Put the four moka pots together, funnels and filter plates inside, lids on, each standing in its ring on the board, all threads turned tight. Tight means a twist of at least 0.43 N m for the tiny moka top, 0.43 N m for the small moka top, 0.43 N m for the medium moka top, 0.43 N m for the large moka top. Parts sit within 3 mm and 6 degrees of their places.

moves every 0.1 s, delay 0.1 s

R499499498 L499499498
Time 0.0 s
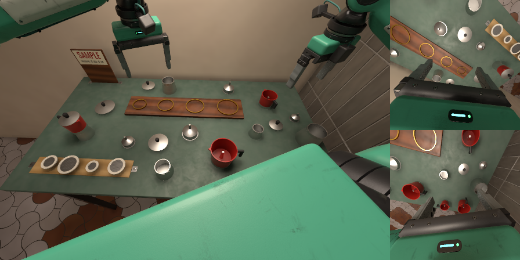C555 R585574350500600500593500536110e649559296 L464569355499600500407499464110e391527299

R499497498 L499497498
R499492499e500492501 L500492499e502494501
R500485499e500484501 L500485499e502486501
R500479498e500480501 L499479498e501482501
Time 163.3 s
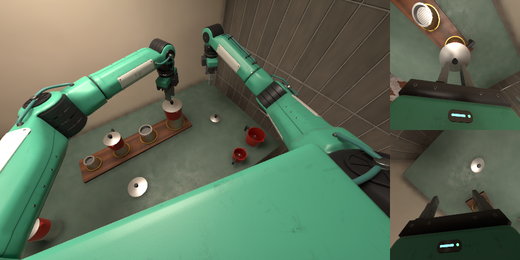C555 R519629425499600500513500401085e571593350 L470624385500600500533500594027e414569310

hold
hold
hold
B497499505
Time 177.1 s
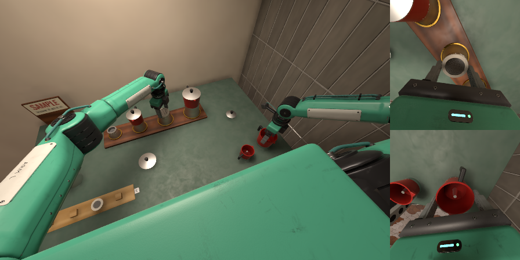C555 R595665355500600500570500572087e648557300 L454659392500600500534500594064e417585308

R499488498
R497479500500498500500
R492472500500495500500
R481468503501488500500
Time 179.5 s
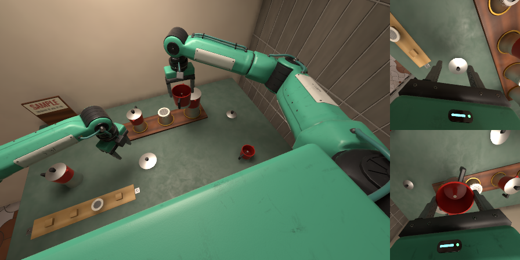C555 R480618383501600500409501458087e568575357 L419650320500600501533499594063e354583255

R462530508500473501500 L475519448
R469532507501477501500 L475519449
R474530506500481501500 L475519448
R481523504500486501500 L476518450e489489452
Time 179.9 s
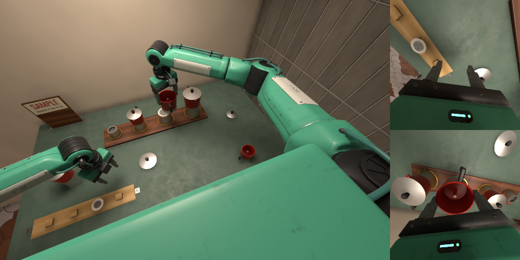C555 R465631387500600500430500428087e553579357 L408659297501600500533499594063e346582231

R488515502500491501500 L478517453
R495509501500496501500 L481516459
R500504500500499500500 L485515466
L490512478
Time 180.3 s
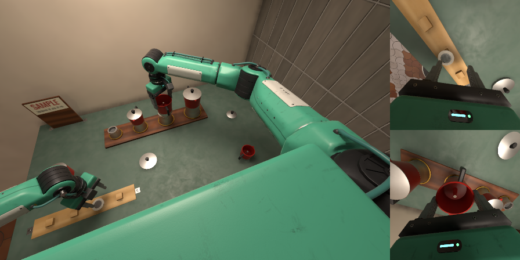C555 R461636388500600500437500422087e549581357 L399667280501600500533499594063e343577213

L494510487
L498505494
L501501498
hold
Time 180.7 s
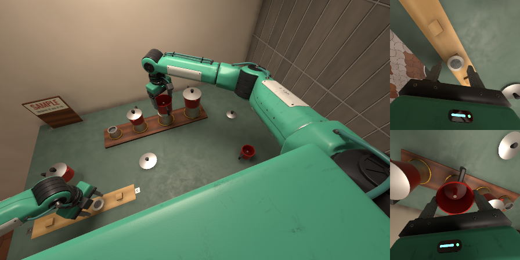C555 R461636388500600500437500423087e549581356 L397670276501600500533500594063e343577210

hold
L501499499
hold
R503499499 L502499500
L503499501
hold
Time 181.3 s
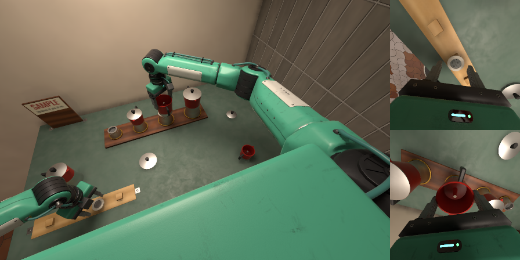C555 R462636388500600500437500423087e549581356 L398670276501600500533500594063e343577211

R502498500
hold
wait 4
R499501502 L501504499500500501500
R496505506 L501509499
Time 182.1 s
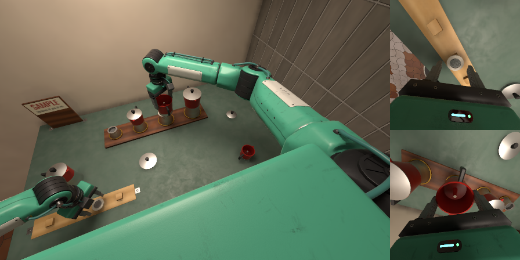C555 R462636389500600500437500423087e548581356 L398670276501600500533500594063e343578211

R492510509 L501510500
R491512510 L500508500
R494511507 L500505499
R498508503
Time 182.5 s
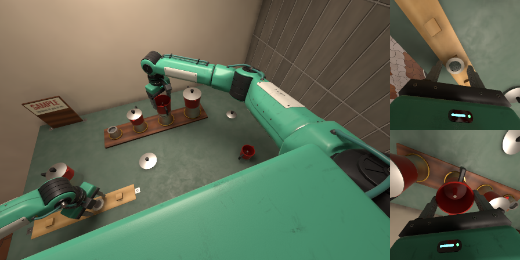C555 R458642393500600500437500423087e543582355 L397675276500600500533500594063e344580212

R501507500
R502507499500499501500
R501506499
R501503500
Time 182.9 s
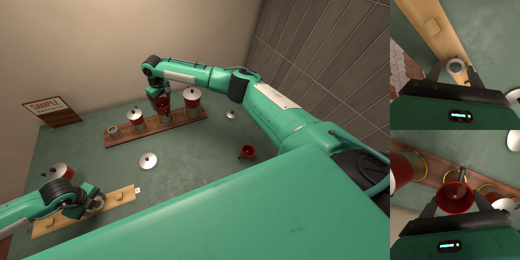C555 R458646393500600500437500422087e542584355 L397675276500600500533500594063e344580212

R501501499 L501499500
R501500499
hold
hold
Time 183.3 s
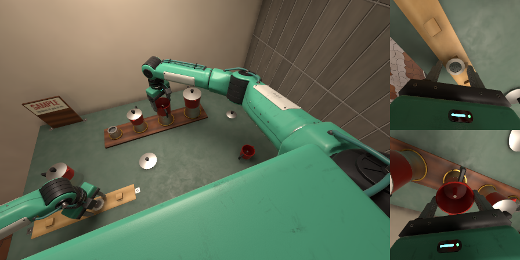C555 R458646394500600500437500422087e542584355 L397675277500600500533500594063e344580212

hold
R501502499500506500500 L501499499500500500473
R501504499500515500500
R501506500500529501500
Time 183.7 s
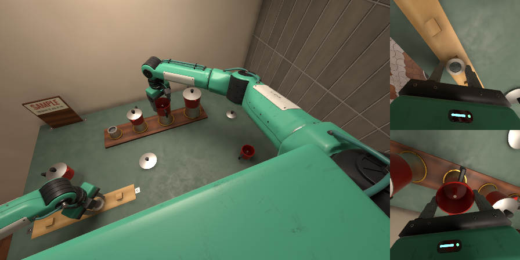C555 R457646394500600501429501429087e542585355 L397675277500600500533500594045e344580213

R501507500499541501500
R501507500499549500500e497507497
R501507500499554501500e497507498 L501499501
R501507500500555501500
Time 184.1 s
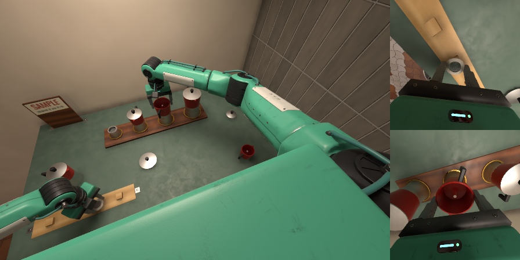C555 R457646394500600501400500493087e541587354 L397674277500600500533500594045e343580213

R501507500500555501500
R501507500499555501500
R501507500499556501500
R501507500500556500500
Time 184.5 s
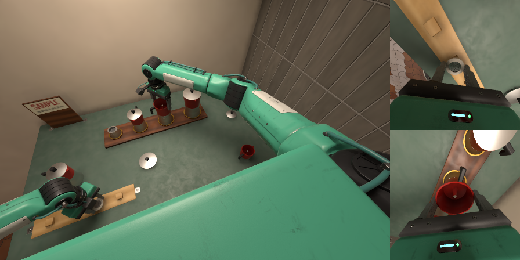C555 R457646394500600500429500570087e540591353 L397674277500600500533500594045e343580213

R501507500500555500500e497508496
R502507500500555500500
R502507500500555500500
R501507500500555500500
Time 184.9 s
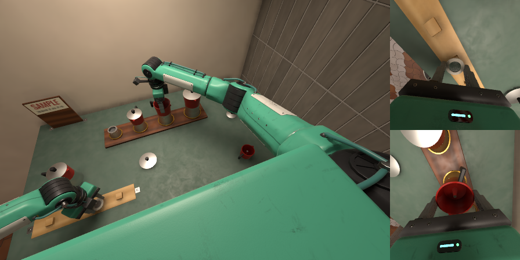C555 R457646394500600500504500600087e539594351 L397674277500600500533500594045e343580213

R501507500500556500500
R502507500500556500500
R502507500500555500500
R502507500499555500500e495510494
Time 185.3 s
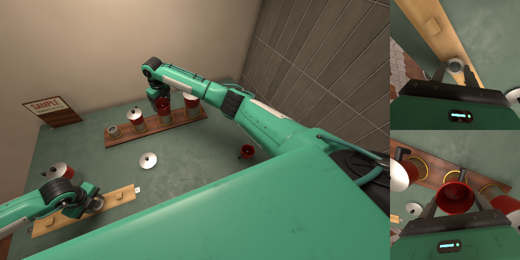C555 R457647394500600500578499563087e538599348 L397674277500600500533500594045e343580213

R502507500499555500500e495509494
R502507500499555500500
R502507500500556501500
R501507501500556501500
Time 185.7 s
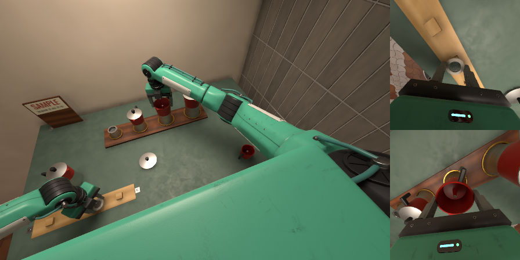C555 R457647394501600500599499484087e536603346 L397674277500600500533500594045e344580213

R501507501500556501500
R502507501500555501500e493512491
R502507501500555501500e494511491
R502507501500555500500e492511491
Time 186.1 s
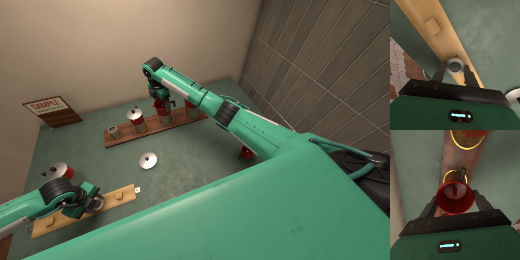C555 R457647394500600499554500416087e532608342 L397674277500600500533500594045e344580213

R502507501500552500500e492511490
R502507501500541500500e493509491
R502506501500527500500e495506493
R502502500500514500500e497503497
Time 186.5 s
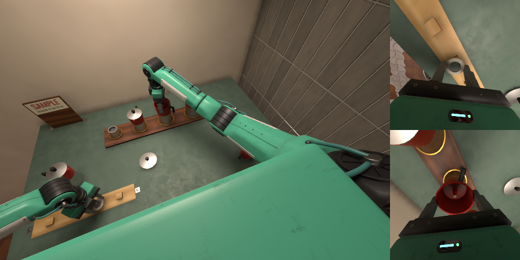C555 R457647394500600500495500400087e529611339 L397674277500600500533500594045e344580213

R502500500500505500513
R502499500
hold
R502499500
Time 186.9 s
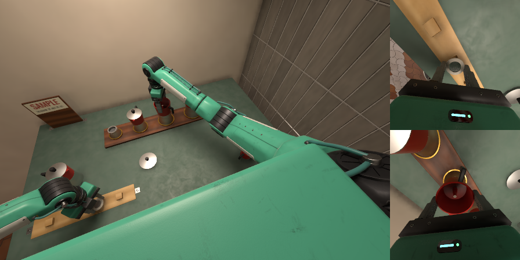C555 R457646393500600500491500400087e530611338 L398674277500600500533500594045e344579212

hold
hold
R502498499
R502494499
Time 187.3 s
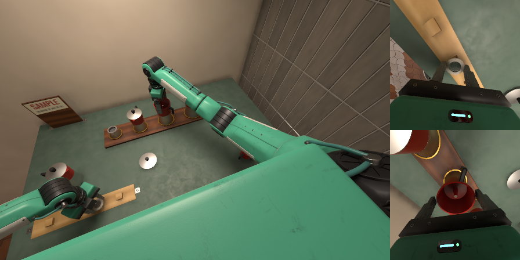C555 R458646394500600500491500400100e530611338 L398674276500600500533500594045e344579212

R502489499500498500500
R501485499500489500500
R501484499500478500500
R501489499500465500500
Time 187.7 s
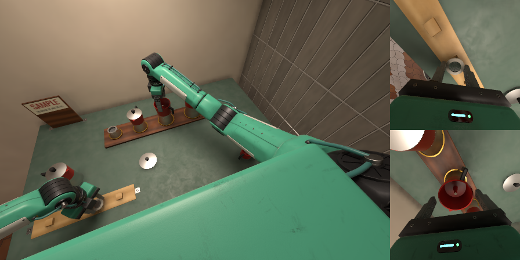C555 R458641394500600500509500400100e530608340 L398674276500600500533500594045e344579212

R501495499500455500500
R502498500500451500500e508487510
R502500500500449501472
R501499499500449501500
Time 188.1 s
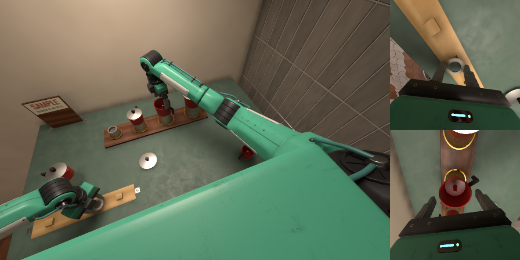C555 R458640394500600500573500432092e534604344 L398674276500600500533500594045e344579212

R501499498500449500500
R501499499500449500500
R502500499500449500500e505487508
R502500499500448501500
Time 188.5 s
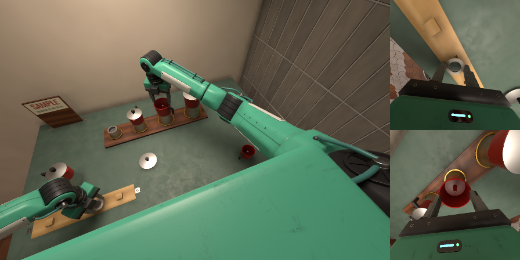C555 R458640393501600500600499504072e537600347 L398674276500600500533500594045e344580212

R501499500500448501500
R501499500500449500500
R501499499500449500500
R501500498500449500500
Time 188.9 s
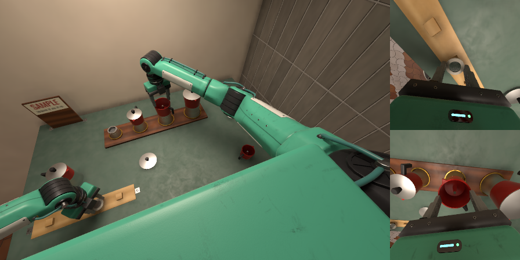C555 R458640394500600500567500574072e539595350 L398674276500600500533500594045e344580212

R501499499500449500500
R502498500500449500500e502488505
R502500499500448500500
R502499499500448501500
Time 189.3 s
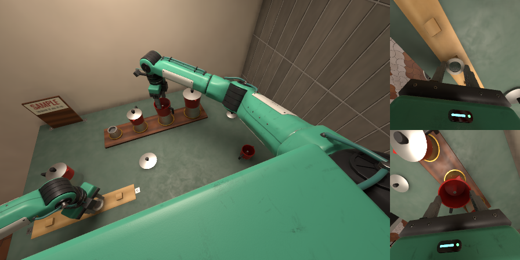C555 R458641394501600500494500600072e540591352 L397674276500600500533500594045e344580212

R501499499500450501500
R501499500501457500500
R501500499500465500500
R502499499500478500500
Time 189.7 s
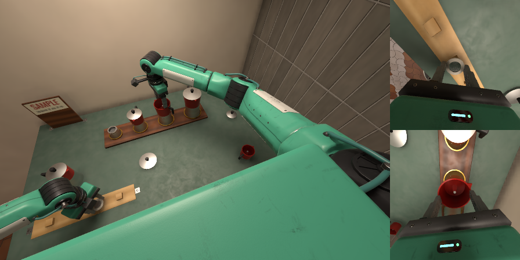C555 R457641394500600500434500575072e541589353 L397674276500600500533500594045e344580212

R502499499500490500500
hold
hold
hold
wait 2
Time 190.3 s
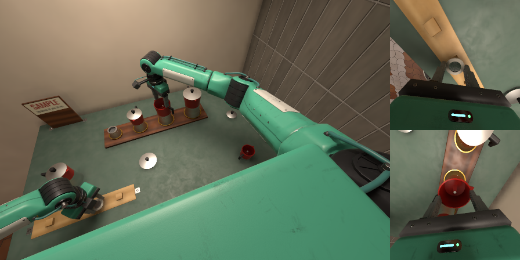C555 R458641393500600500427500569072e541588353 L397674276500600500533500594045e344580212

R501503499500501500500 L501495500
R501506499500504501500 L501489502
R502508499500516501500e498503499 L501484511
R502508500500529500500 L501482522
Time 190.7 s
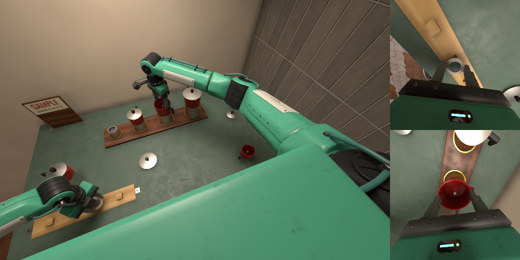C555 R457642394500600500435500576072e541589353 L397671279500600500534500594045e343579213

R502509500500541500500 L500483537e501502530
R502509500500549500500 L500486550e503505540
R502509500499552500500 L500487558e506507545
R502509499499553500500 L500488560
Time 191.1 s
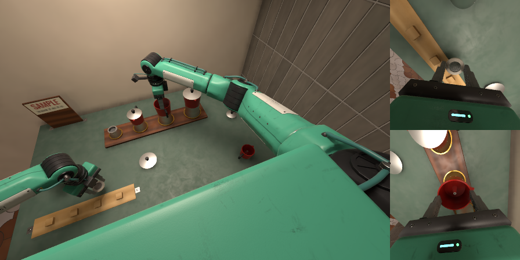C555 R457642394500600500499500600072e540592352 L397664300500600500533500594045e345580229

R502509499500554500500 L500489561
R502509499499554500500 L500489560
R502509499499554500500 L500489561
R502509499499554500500e494510494 L500489561e518500548
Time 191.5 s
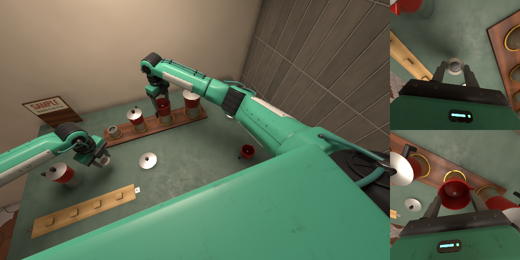C555 R457642394500600501573499569072e538597349 L396660327500600499533500594045e350583249

R502509499499554500500 L500489560
R501509499499554500500 L500490559
R501509499500553500500 L500492555
R501509499500553500500 L499494549
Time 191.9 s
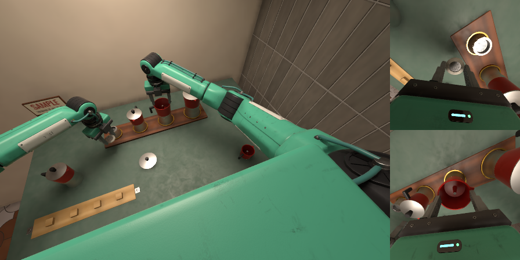C555 R457642394501600500600499494072e536601347 L396656352500600499534501594045e360583269

R501509499500554501500 L499496536
R501509499500554501500e494512491 L500497523
R501509499500554500500e493510492 L500499512
R501509500500553500500
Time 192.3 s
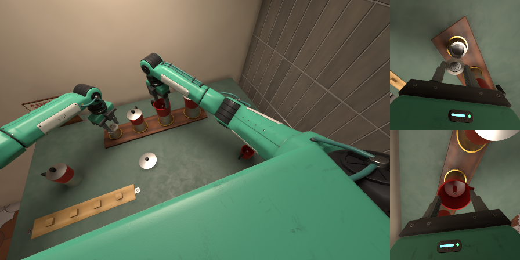C555 R457643394501600500563500423072e533605343 L395655364500600500533500594045e367583278

R501509500500552501500
R501508500500548501500 L500499500
R501504500500531500500
R501500500500510500500
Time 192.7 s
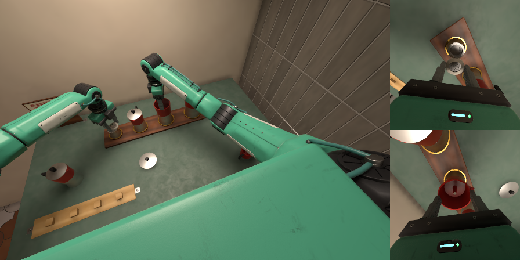C555 R457642393501600500504500400072e529609340 L395655364500600500533500594045e367582278

R501497500500487501500
R501495500500468501500e507490509
R502495499501456500500e508487511
R502497498501451500500e507488509
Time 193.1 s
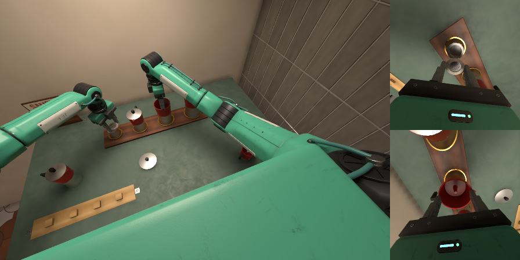C555 R458641393501600500543500410072e532606342 L395655364500600500533500594045e367582276

R501498498500449501500
R501499499499449501500
R501500499500449500500
R501499499500449500500
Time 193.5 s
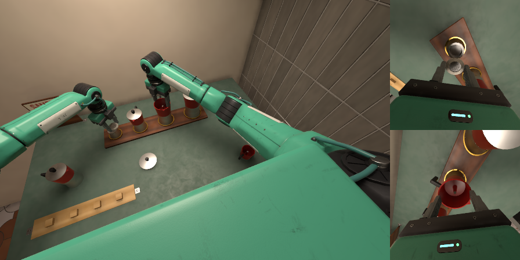C555 R458642393500600500594500467072e536602345 L395655364500600500533500594045e367582277

R501498499500449500500
R501499499500449500500e504486508
R501499499500449500500
R501499500500450500500
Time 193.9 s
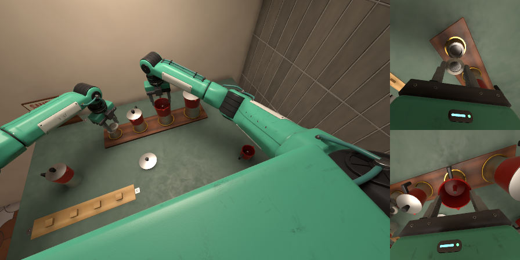C555 R458641393501600500590499544072e538597348 L395655364500600500533500594045e367582277

R501499499500450500500
R501499499500449501500
R501499499500449501500
R501498499500449500500
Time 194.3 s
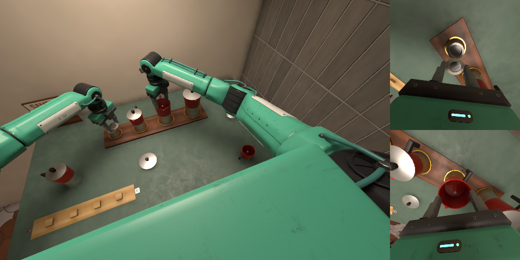C555 R458641393500600500533500594072e540594350 L395655364500600500533500594045e367582277

R501499499500449500500
R501499499500449500500e500488505
R501499499501451500500
R501500499500455500500
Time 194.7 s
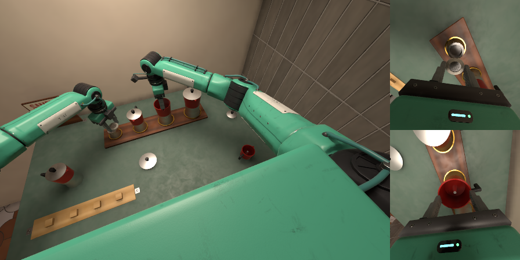C555 R458641393500600500457500590072e541589352 L395655364500600500533500594045e367582277

R501503499500468500500
R501505499500482501500
R501505499500492501500
R501506499500498500500
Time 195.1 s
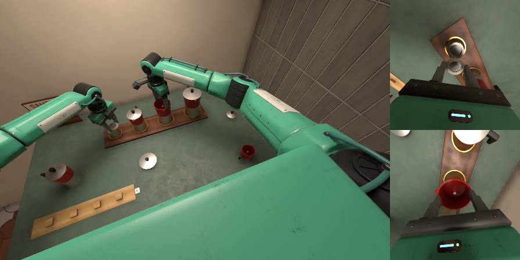C555 R457642393500600500430500571072e541589353 L395655364500600500533500594045e367582277

hold
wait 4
L500499500
hold
hold
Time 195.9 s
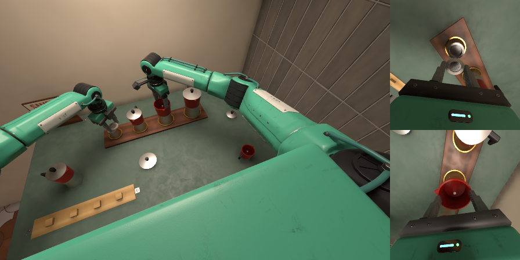C555 R457642394500600500430500571072e541589353 L395655364500600500533500594045e367582277

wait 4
L497503501
L492508502
L487513503
L485515503
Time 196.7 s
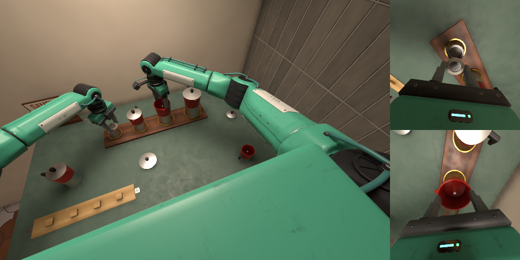C555 R457642394500600500430500571072e541589353 L393657365500600500533500594045e367584278

L490514502
L495511501500500500500
L499508500
L500505500
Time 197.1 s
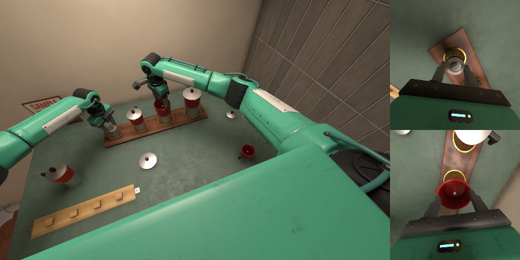C555 R457642394500600500430500571072e541589353 L388663366500600500533500594045e369586278

L501502500
hold
hold
R501508499500511500500
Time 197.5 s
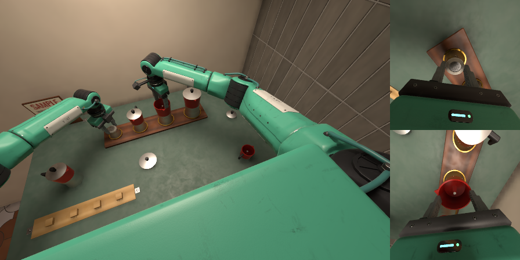C555 R457642394500600500430500571072e541589353 L388664366500600500534500594045e369586278

R501510499500528500500
R502513499500540500500
R501516499500545500500
R501519499499545500500
